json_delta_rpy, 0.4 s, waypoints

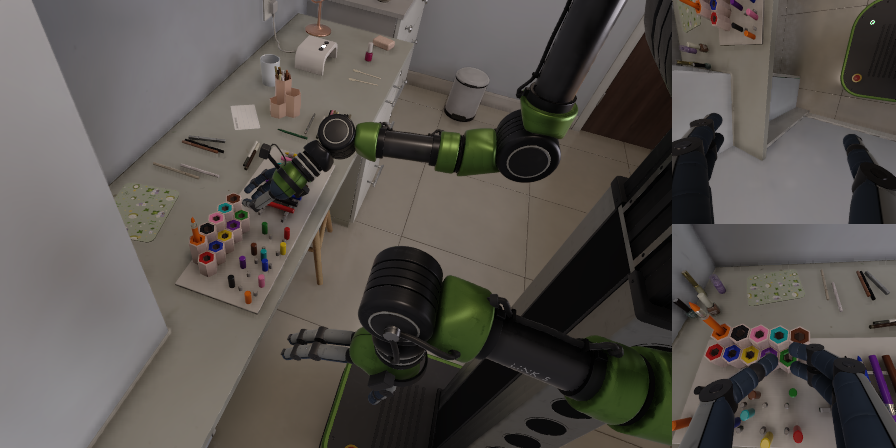R 540 -114 127, 72 5 -69, 7 -100 1, 12, tips 0 -15 146, 12 14 146, -12 14 147. L 245 222 207, 47 0 -88, -88 0 -47, 126, tips 0 75 145, 12 -74 147, -12 -74 147. Base. Camera 230 463 785, 13 -65 -75, -95 -31 11

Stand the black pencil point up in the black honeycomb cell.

{"right": {"position": {"x": -11.8, "y": -99.5, "z": -48.8}, "rotation": {"roll": -7.9, "pitch": 39.5, "yaw": -8.2}, "thumb": {"thumb_x": 0.0, "thumb_y": -0.3, "thumb_z": 0.1}, "index": {"index_x": 0.0, "index_y": 0.4, "index_z": 0.1}, "middle": {"middle_x": 0.0, "middle_y": 0.4, "middle_z": 0.1}}, "left": {"position": {"x": 0.7, "y": -0.1, "z": -0.2}, "rotation": {"roll": 0.0, "pitch": 0.1, "yaw": 0.0}}}
